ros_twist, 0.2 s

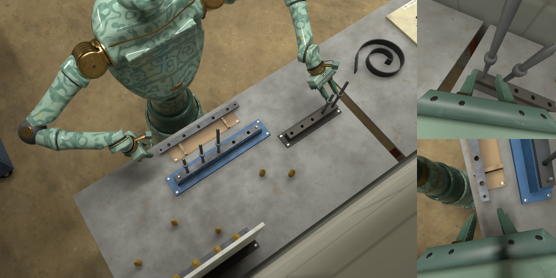R 298 -238 90, 0 34 -94, 100 0 0, 47. L 529 514 106, 75 16 -65, 20 -98 0, 40. Base. Camera 868 -253 1394, -33 17 -93, 55 83 -4

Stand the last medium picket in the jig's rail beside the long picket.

right_twist: {linear: {x: 0.000, y: 0.000, z: 0.000}, angular: {x: 0.00, y: 0.00, z: 0.00}}
right_gripper: {position: 0.047}
left_twist: {linear: {x: 0.107, y: 0.029, z: -0.007}, angular: {x: -0.02, y: 0.02, z: 0.03}}
left_gripper: {position: 0.040}
cmd_vel: {linear: {x: 0.000, y: 0.000}, angular: {z: 0.00}}
